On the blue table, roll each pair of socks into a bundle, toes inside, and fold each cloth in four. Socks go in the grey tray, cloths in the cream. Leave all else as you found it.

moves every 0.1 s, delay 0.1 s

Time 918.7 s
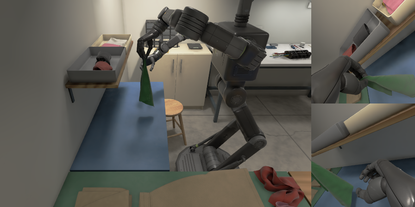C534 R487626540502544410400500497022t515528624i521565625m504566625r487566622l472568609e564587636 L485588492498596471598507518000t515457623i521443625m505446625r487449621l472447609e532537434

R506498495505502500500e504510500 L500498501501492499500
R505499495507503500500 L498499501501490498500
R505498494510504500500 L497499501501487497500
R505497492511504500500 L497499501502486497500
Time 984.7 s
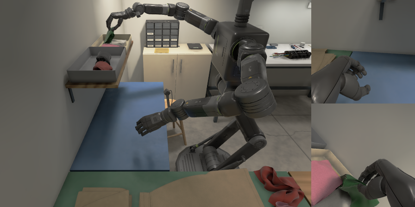C534 R427573580449585490420449468004t516539623i521559626m504558625r487554622l472555609e545550618 L485653430465581547588512545026t515473624i521433625m504432625r487432621l472430609e576579375

hold
hold
hold
hold
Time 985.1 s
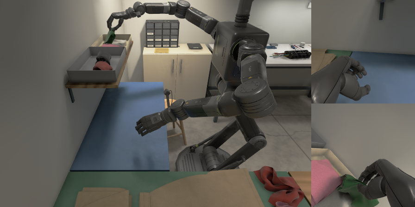C534 R428573580449586491420449469004t515539623i521559626m504558625r487554622l472555609e545548618 L485653430465581547588512545026t515473624i521433625m504432625r487432621l472430609e576579375

hold
hold
R506502500501505498500
R510505500501509497500
R512506500501510496500e506490500
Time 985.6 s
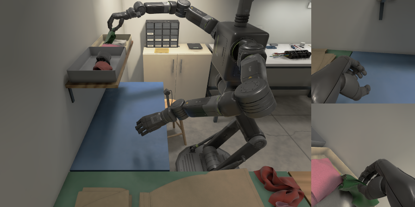C534 R429574580451587494417451473004t515539623i521558626m504558625r487554622l472555609e546547618 L485653430465581547588512545026t515473624i521433625m504432625r487432621l472430609e576579375

R512507501501510496500e503498502
R510508502501509496500
R508509502500508496500
R508512501500508495500
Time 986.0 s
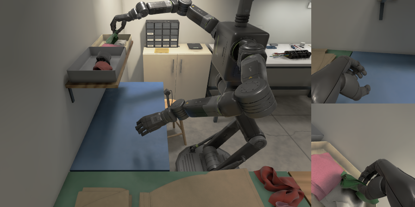C534 R434577580455589502412456484004t515539623i521558625m504558625r487554622l472555609e548544618 L485653430465581547588512545026t515473624i521433625m504432625r487432621l472430609e576579375

R508511500501508496500
R505506500501505497500
hold
hold
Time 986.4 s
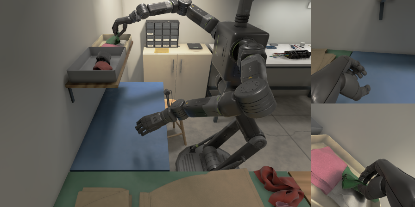C534 R436582580460592506408461492004t515539623i521558625m504558625r487554622l472555609e547543617 L485653430465581547588512545026t515473624i521433625m504432625r487432621l472430609e576579375

hold
R504503501500501499500
R506506500500503498500
R506508501500503497500
R506508500500503496500
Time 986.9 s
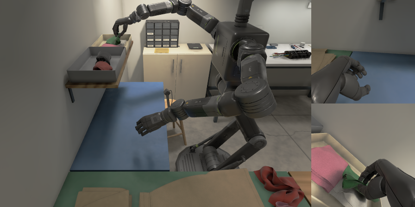C534 R437583581462592507407463494004t515539623i521558625m504558625r487554622l472555609e547543617 L485653430465581547588512545026t515473624i521433625m504432625r487432621l472430609e576579375

R506508500500503496500
R506507500500503497500
R504504501500502498500
hold
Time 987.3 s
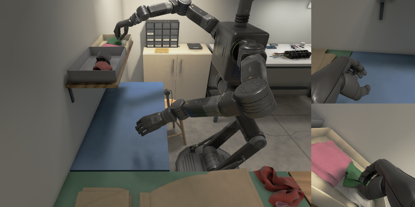C534 R439587580468594509405468498004t515539623i521558625m504558625r487554622l472555609e547543617 L485653430465581547588512545026t515473624i521433625m504432625r487432621l472430609e576579375

hold
hold
R502499501500500499500
R503499501500500498500t502510497
R503499500500500498500t501507498i500494498m500498499r500501500l500501500
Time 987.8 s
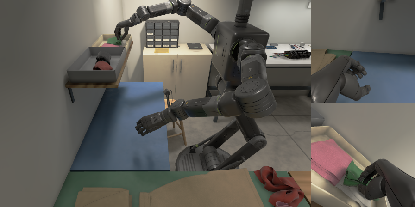C534 R440588581469595509405469498004t515539623i521558625m504558625r487554622l472555609e546543617 L485653430465581547588512545026t515473624i521433625m504432625r487432621l472430609e576579375

R503499500500500498500t501500500i500499499m500501500r500504500l500505500
R503499501500500498500t500495501i500502500m500503500r500507500
R504499501500500498500t500495501i500503500l500506500
R504499501500500498500t500493500i500505500m500504500r500506500l500506500
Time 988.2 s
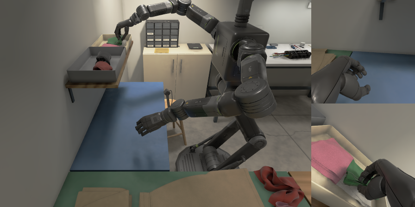C534 R441588581472596509404472498007t515537624i521559625m504559625r487558622l472559609e546543616 L485653430465581547588512545026t515473624i521433625m504432625r487432621l472430609e576579375

R503499501500500498500t500496500i500503500m500502500r500503500
R503499501500500498500t500495500i500504500m500504500r500504500l500505500
R503499500500500498500t500497500
R503496501500500497500
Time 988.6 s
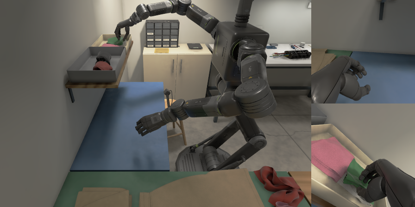C534 R442588581475596509403475498017t515531624i521563625m504563625r487563622l472565610e546542616 L485653430465581547588512545026t515473624i521433625m504432625r487432621l472430609e576579375

R504493501500500497500
R504491501500500496500
R504491501500500496500
R504489500500500497500e501493496
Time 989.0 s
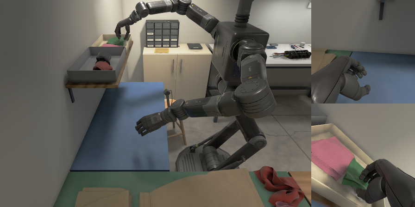C534 R443586581480598509402480498021t515529624i521565625m504565625r487565622l472567610e546541615 L485653430465581547588512545026t515473624i521433625m504432625r487432621l472430609e576579375

R503487500e501492496
R503485500500500499500
R503486501500500499500
R500485501
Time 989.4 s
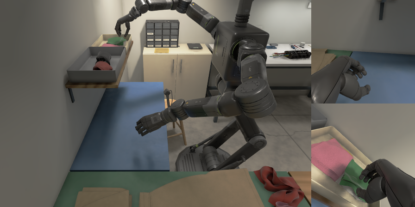C534 R444581581483598509401483498021t515529624i521565625m504565625r487565622l472567610e546539614 L485653430465581547588512545026t515473624i521433625m504432625r487432621l472430609e576579375

R498484501
R497483500
R497484500500500500500
R498490501
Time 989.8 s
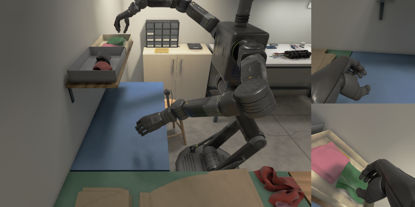C534 R443575581484598509401484498021t515529624i521565625m504565625r487565622l472567610e546537612 L485653430465581547588512545026t515473624i521433625m504432625r487432621l472430609e576579375

R500496501
hold
hold
R499505503497500500500t500502500i500498500m500498500r500498500l500498500
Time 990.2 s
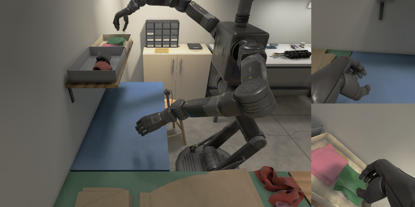C534 R442572581484598509401484498021t515529624i521565625m504565625r487565622l472567610e545537611 L485653430465581547588512545026t515473624i521433625m504432625r487432621l472430609e576579375

R496512504494499499500t501504500i500499500m500499500r500496500l500496500
R494515505493499499500t501508498i499497499
R494515506493500499500t500504500i500496500m500496500r500496500l501496500
R494514505493500499500t500503500
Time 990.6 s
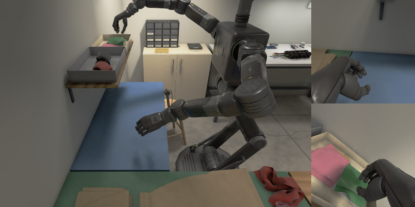C534 R440578582485599501401485498014t515534623i521563625m504564625r487562622l472563610e544540612 L485653430465581547588512545026t515473624i521433625m504432625r487432621l472430609e576579375

R495514504493499500500m500496500e497509502
R499513502m500499500
R503512502499500500500t500506498i499497499m500499499
R504512501t500501500i500499500m500500501
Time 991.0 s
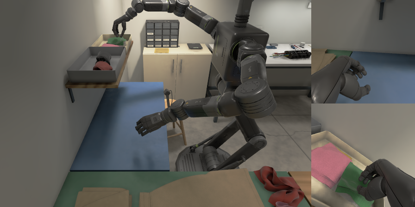C534 R438584583486599494401486499009t515535624i521560625m504560625r487560622l473561610e543544613 L485653430465581547588512545026t515473624i521433625m504432625r487432621l472430609e576580375

R503512501t500504499i500497499m500499500
R503509500t501507498i500496499m500497500
R504506501t500498501i500500501m500499500
R505504501t500499501i500501501m500499500r500495500l500495500
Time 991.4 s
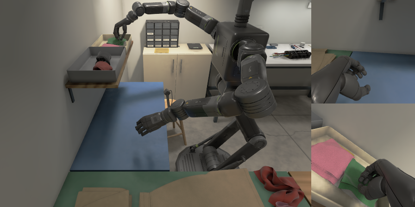C534 R439588583486599494401486499003t515540623i521557624m504559625r487559622l473561610e543546615 L485653430465581547588512545026t515473624i521433625m504432625r487432621l472430609e576580375

R505503501t499494502i500503501m500501500r500499500l499500500
R504503501i500501500l500501500
R504503500
R503502500
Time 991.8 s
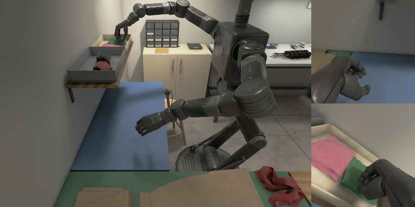C534 R440591583486599494401486499007t515536624i521558625m504558625r487558622l472561610e544547616 L485653430465581547588512545026t515473624i521433625m504432625r487432621l472430609e576580375

Rr500501500
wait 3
R501498501
R501494501
R502489500
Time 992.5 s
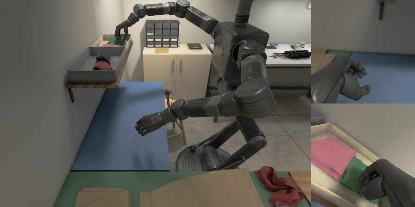C534 R441591583486599494401486499007t515536624i521558625m504559625r487559622l473561610e545547617 L485653430465581547588512545026t515473624i521433625m504432625r487432621l472430609e576580375

R502487500
R502487500
R502487501
R502487501t500498500i500501500m500501500r500501500l500501500
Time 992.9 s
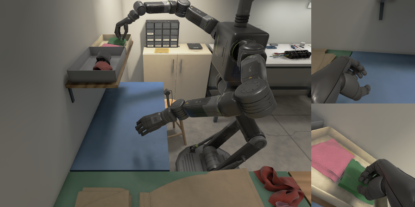C534 R441587583486599494401486499008t515536624i521558625m504559625r487559622l473561610e545546616 L485653430465581547588512545026t515473624i521433625m504432625r487432621l472430609e576580375

R504484500501500500500
R506480499502500501500t500497500i500502500m500502500r500502500l500502500e504488498
R507478498502501501500i500502500
R507479498502501501500t500498500i500503500m500503500r500503500l500502500
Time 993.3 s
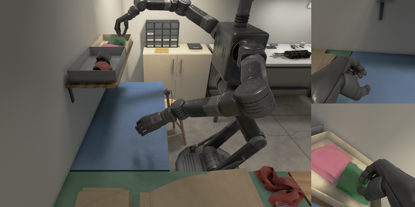C534 R442580583485599495401485499011t515534624i521559625m504560625r487560622l473562610e546543616 L485653430465581547588512545026t515473624i521433625m504432625r487432621l472430609e576580375

R506480499503500501500i500502500m500502500
R506480500503500501500
R504488500
hold
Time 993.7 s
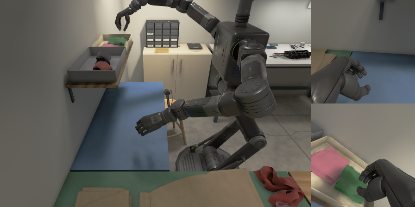C534 R444572582484599499401484499015t515532624i521562625m504562625r487563622l473564610e548539615 L485653430465581547588512545026t515473624i521433625m504432625r487432621l472430609e576579375

hold
R509494501500500502500t500497500i500503500m500503500r500502500l500503500 L503496501t500503500i500498500m500498500r500497500l500497500
R518488500500500503500 L505494501500499500500
R523485501500500504500t501495500i500505500m500505500r500504500l500505500 L507492501499498500500t500505500i500495500m500495500r500495500l500495500
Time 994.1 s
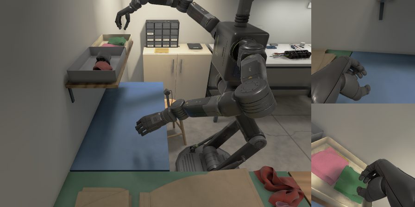C534 R445570582483599500401483499016t514531624i521563625m504563625r487563622l473565610e549538616 L485653430465581547588512545026t515474624i521432625m504432625r487432621l472430609e576579375

R523486500500500504500t501497500i500502500m500502500l500502500e519494512 L507492501t500502500i500498500m500498500r500498500l500498500
R521487500500500504500t500495500i500505500m500505500r500505500l500505500 L505493501499499499500t501505500i500495500m500495500r500495500l500495500
R520488500500500504500t500497500i500502500m500502500r500503500l500503500 L505494501499498499500t501502500i500498500m500498500r500498500l500498500
R521494502499500503500t500494500i500506500m500506500r500506500l500506500 L505494501t500506500i500494500m500494500r501495500l500495500
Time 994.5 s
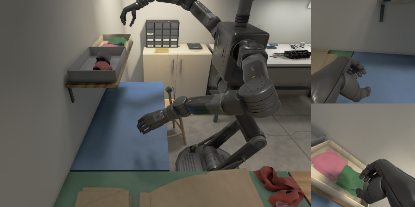C534 R455564582477597500403477499025t515527624i521567625m504567625r487568622l473569610e557536622 L487650431464582545587512547035t515478624i521428625m504428625r487427621l472425609e578578375

R521501503500500503500t500497500i500502500m500502500r500502500l500502500 L505494501499499500500t500502500i500498500m500498500r501499500l500498500
R522505504500500503500t500494500i500506500m500506500r500506500l500506500 L506494501499499500500t500506500i500495500m500495500r500495500l500495500
R522505504500500503500t500498500i500502500m500502500r500502500l500502500 L506494501499498500500t500502500i500499500m500499500r500498500l500498500
R522506504500500502500t500493500i500507500m500507500r500507499l500507499 L506494501499498500500t500506500i500495500m500495500r500494500l501495500
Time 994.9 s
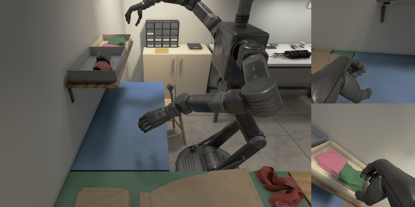C534 R463564583472596500404472499035t515522624i521572625m504572625r487573622l472574610e564538628 L489648431464583543586513549044t515482624i521424625m504423625r488423621l472421609e580578374

R522506504500500502500t500498500i500502500m500502500r500502499l500502499e517507512 L506494500498499500500t500502500i500498500m500498500r500498500l500498500
R521505504500500502500t500493500i500507500m500507500r500507500l500507500 L506495501499499500500t500506500i500494500m500494500r500494500l501496500
R521505504500500503500t500498500i500502500m500501500r500502500l500502500 L506495501499498500500t500502500i500498500m500498500r500499500l500499500
R521506504500500503500t500493500i500507500m500507500r500507500l501503500 L506495501t500506500i500494500m500494500r500494500l500495500
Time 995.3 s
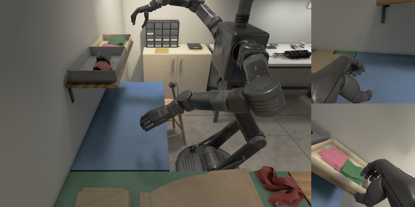C534 R472566584468595500405468499045t515517624i521577625m504578625r487578621l472580609e572542634 L492646431463583541585513551053t515487624i521419625m504419626r488419622l472417609e582577374

R521506503t500498500i500501500m500501500r500501500l500501500 L505494501499499500500t500502500i500498500m500499500r500498500l500498500
R518509502500499502500t500493500i500506500m500507500r500506500l500507500 L505494501499499500500t500506500i500494500m500494500r500494500l501497500
R514514502500499502500t500498500i500501500m500501500r500501500l500503500 L505495500499499500500t500502500i500498500m500498500r500498500l500498500
R513516501t500493500i500507500m500507500r500507500l500505499 L505495500499499500500t500506500i500494500m500494500r500494500l500496499
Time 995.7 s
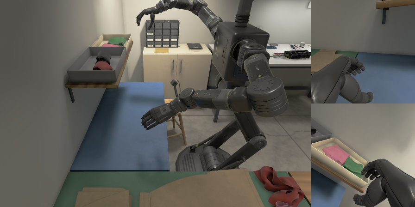C534 R481570586464593500407464499055t515512624i521582625m504582625r487583622l472585609e578549639 L494644431462584539584514552062t515492624i521414626m504415626r488414622l473413609e583577373

R512516501500500501500t500498500i500502500m500502500r500502500l500501500 L505495501499499500500t500502500i500498500m500498500r500498500
R512517501500500502500t500493500i500507500m500507500r500507500l500506499 L505496501499499500500t500506500i500494500m500494500r500494500l500494498
R513517501t500498500i500502500m500502500r500502500l501500500 L505496500499499500500t500503500i500498500m500498500r500498500l500497499
R513516500500499501500t501493500i500507500m500507500r500507500l500506498 L505495500499499500500t500507500i500494500m500494500r500494500l500494498
